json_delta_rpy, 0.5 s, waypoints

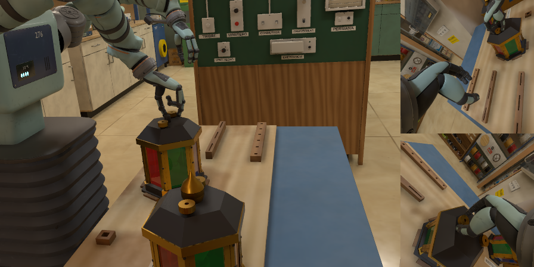R 426 41 201, 0 -1 -100, 100 0 0, 15, tips 14 20 104, 12 57 106, 5 38 58. L 405 312 289, 0 0 -100, -79 61 0, 34, tips 13 -16 104, 20 -62 105, 6 -62 105. Base. Camera 720 -859 491, -23 91 -35, 97 21 -8

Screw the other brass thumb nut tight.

{"right": {"position": {"x": 0.2, "y": 0.0, "z": -0.3}, "rotation": {"roll": 0.0, "pitch": 0.1, "yaw": 0.0}, "grip": 0.06, "thumb": {"thumb_x": -16.3, "thumb_y": 7.0, "thumb_z": 0.2}, "index": {"index_x": 14.8, "index_y": -6.4, "index_z": 0.1}, "middle": {"middle_x": 0.0, "middle_y": 0.0, "middle_z": -0.8}}, "left": {"thumb": {"thumb_x": 0.4, "thumb_y": 0.2, "thumb_z": 0.0}, "index": {"index_x": 0.0, "index_y": -0.1, "index_z": 0.0}}, "base": {"forward": -0.1, "left": 0.0, "turn_left": 0.0}}
